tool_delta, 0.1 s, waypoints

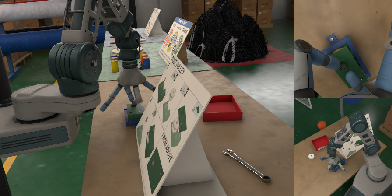R -85 429 1079, 0 100 0, 34 0 -94, 24, tips 0 -21 128, 124 0 138, 0 21 128, -124 0 138. Base. Camera 471, -3 35 94, 100 8 0

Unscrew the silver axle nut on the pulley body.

R500500500500500500481t500510500i500500500m500490500r500500500 B500500500
